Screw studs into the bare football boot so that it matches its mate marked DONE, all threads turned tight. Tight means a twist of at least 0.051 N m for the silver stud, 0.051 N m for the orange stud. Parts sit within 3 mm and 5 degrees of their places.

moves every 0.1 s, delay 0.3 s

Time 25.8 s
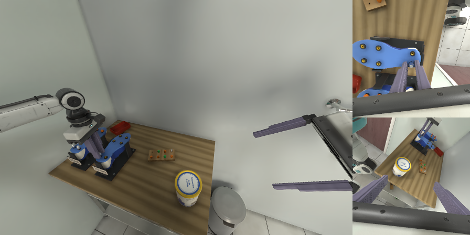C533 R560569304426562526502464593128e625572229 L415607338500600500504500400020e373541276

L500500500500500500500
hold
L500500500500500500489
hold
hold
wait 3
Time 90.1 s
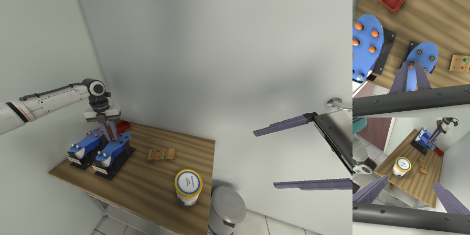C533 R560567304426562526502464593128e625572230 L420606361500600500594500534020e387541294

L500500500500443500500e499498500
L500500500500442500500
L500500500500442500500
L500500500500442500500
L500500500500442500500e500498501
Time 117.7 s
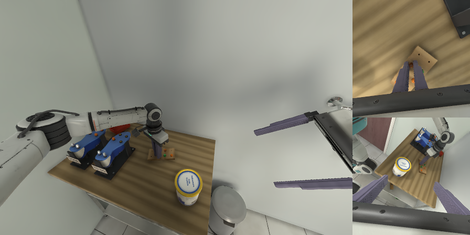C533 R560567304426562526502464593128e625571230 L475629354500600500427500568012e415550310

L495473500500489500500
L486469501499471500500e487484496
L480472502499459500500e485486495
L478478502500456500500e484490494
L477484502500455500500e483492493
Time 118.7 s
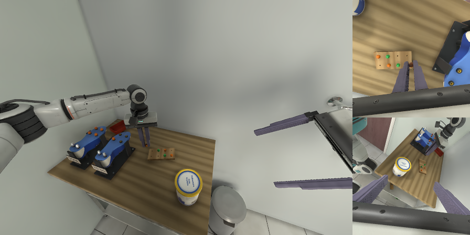C533 R560567304426562526502464593128e625571230 L461609355500600500403500475012e405542306

L479489502500454500500e488494493
L479489502500455500500e490493493
L477489502500455500500
L475488502500454500500
L473488502500456500500
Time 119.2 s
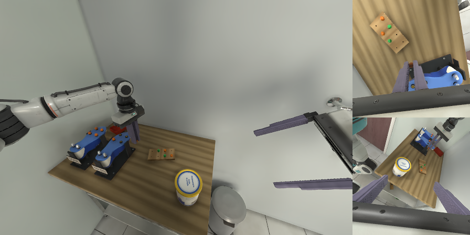C533 R560567304426562526502464593128e625572230 L449603356500600500457500409012e398540302

L471489502500459501500
L474493502500468501500
L481499502500482500500
L489502501500492500500
L496502500
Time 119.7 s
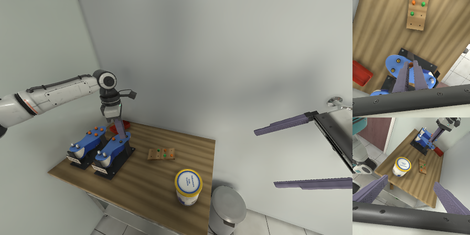C533 R560567304426562526502464593128e625571230 L435597357500600500537500407012e391537297

hold
hold
L500506500
L500512500
L500514500
L500513500
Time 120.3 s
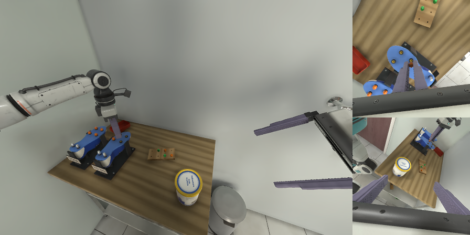C533 R560567304426562526502464593128e625571230 L431597357500600500548500412012e389538295

L500509500
L500506500
L500505500
L500504500
L500502500
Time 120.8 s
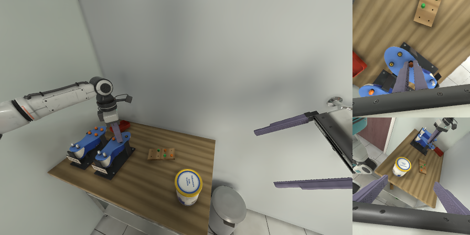C533 R560567304426562526502464593128e625571230 L431604357500600500548500412012e389540295

hold
hold
L500501500500519500500e500497501
L500501500500539500500
L500500500500549500500
L500500500500553500500
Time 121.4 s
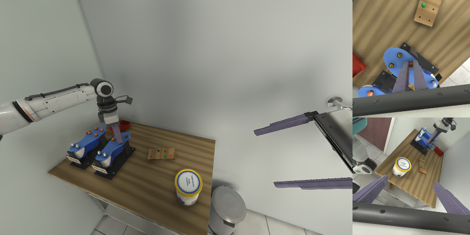C533 R560567304426562526502464593128e625571230 L431605357500600500548500412012e389540295

L500500500500554500500e500498501
L500500501500554500500
L500500501500555500500
L500500501500555500500
L500500500500554500500e499499500
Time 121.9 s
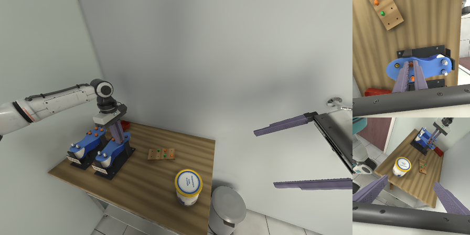C533 R560567304426562526502464593128e625572230 L431605357500600500460500408012e388540295

L500500500500554500500
L500500500500555500500
L500500500501555500500e499499500
L500500500500555500500
L500500500500555500500
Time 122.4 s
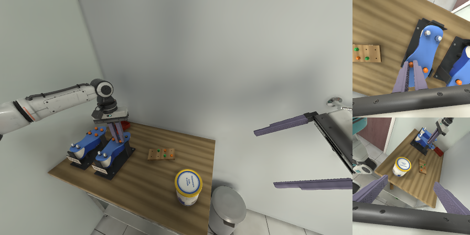C533 R560567304426562526502464593128e625572230 L431605358500600500401500489012e389540295

L500501500500554500500
L500501500500554500500e499498500
L500500500500555500500
L500500500500555500500
L500500500500555500500
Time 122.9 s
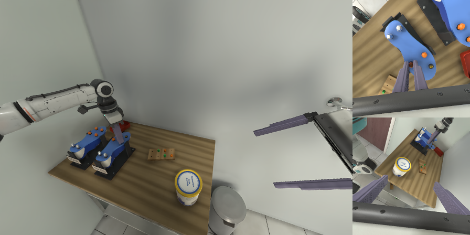C533 R560567304426562526502464593128e625572230 L431605358500600500441500581012e389541295

L500500500500555500500e499498500
L500500500500554500500
L500500500500554500500
L500500500500555500500
L500500500500555500500e499499500
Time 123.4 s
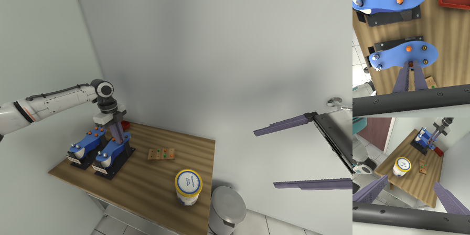C533 R560567304426562526502464593128e625572230 L431606358500600500542500591012e389540295

L500500500500555500500
L500500500500551500500
L500500500500531500500
L500500500500510500500
hold
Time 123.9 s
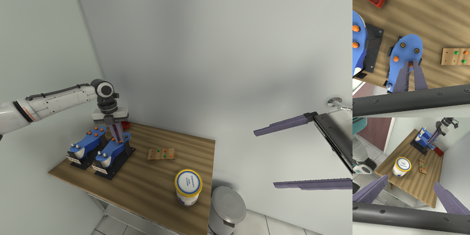C533 R560567304426562526502464593128e625572230 L431605358500600500600500508012e389540295

hold
L500500500500500500510
L500500500500500500508
hold
hold
hold
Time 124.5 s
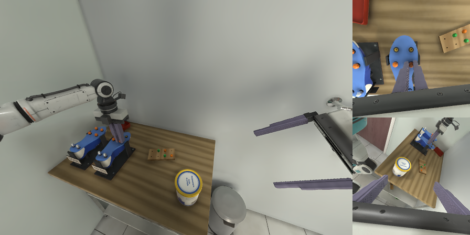C533 R560567304426562526502464593128e625572230 L431606358500600500598500481012e389541295

hold
L500500500500490500500
L500500500500471500500e499498500
L500500500500456500500
L500499500500447500500
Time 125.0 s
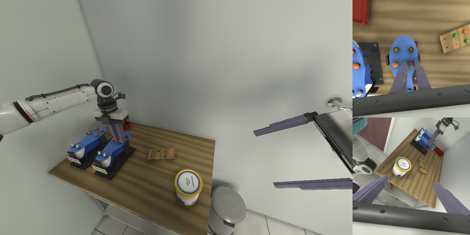C533 R560567304426562526502464593128e625572230 L431605358500600500599500483020e389541295

L500500500500443500500e499499500
L500500500500443500500
L500499500500443500500
L500500500500442500500e500500501
L500500500500442500500
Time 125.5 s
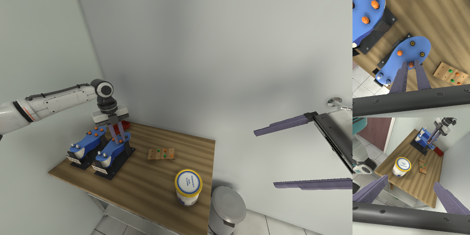C533 R560567304426562526502464593128e625572230 L431606357500600500573500568020e389540295

L500500500500442500500
L500500500500443500500e499499500
L500500500500443500500
L500500500500442500500
L500500500500442500500e499499500
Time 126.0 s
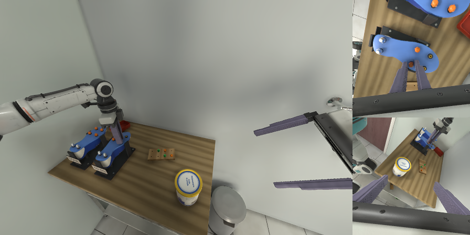C533 R560567304426562526502464593128e625572230 L431605358500600500471500596020e389541295

L500500500500443500500
L500500500500443500500
L500500500500442500500e499499501
L500500500500442499500
L500500500500442499500
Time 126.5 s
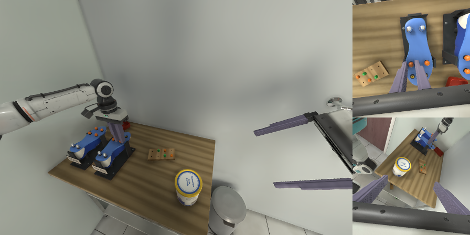C533 R560567304426562526502464593128e625572230 L431605358500600500402500517020e389540295

L499500500500442500500e500500501
L500500500500443500500
L501500500500443500500
L500500500500442500500e500499501
L500500500500442500500
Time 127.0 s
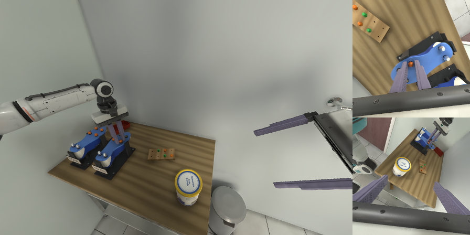C533 R560567304426562526502464593128e625572230 L430605357500600500441500419020e389540295

L500500500500456500500
L500500500500479500500
hold
hold
L500501500500501500489
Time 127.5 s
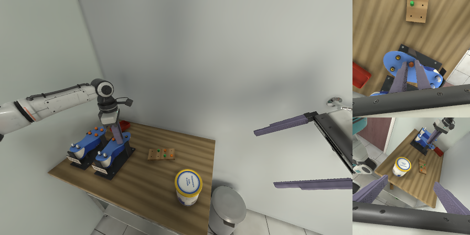C533 R560567304426562526502464593128e625572230 L431605358500600500531500405020e389540295

hold
L500500500
hold
hold
hold
L500500500500503500500
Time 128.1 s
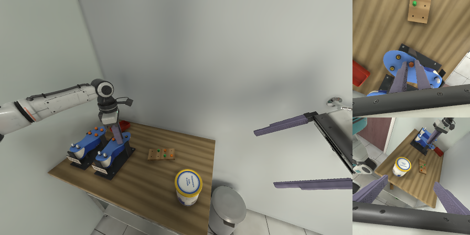C533 R560567304426562526502464593128e625572230 L431605358500600500532500405020e389541295

L500500500500519500497
L500500500500537500497e499498500
L500500500500549500497
L500500500500555500505
L500500500500557500500e498499499
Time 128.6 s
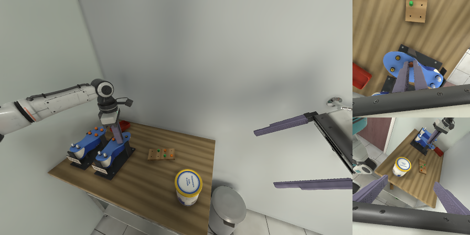C533 R560567304426562526502464593128e625572230 L431605358500600500520500402012e389541295

L500500500500558500500
L500500500500558500500
L500500500500557500500
L500500500500557500500e500498501
L500500500500558500500
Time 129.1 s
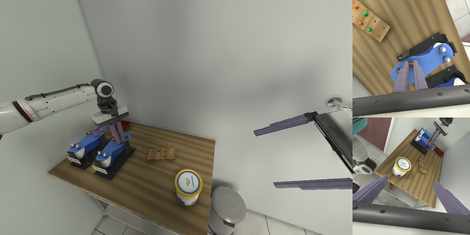C533 R560567304426562526502464593128e625572230 L431605358500600500426500433012e389540295

L500500500500558500500
L500500500500558500500
L500500500500558501500e500498501
L500500500500557501500
L500500500500557500500
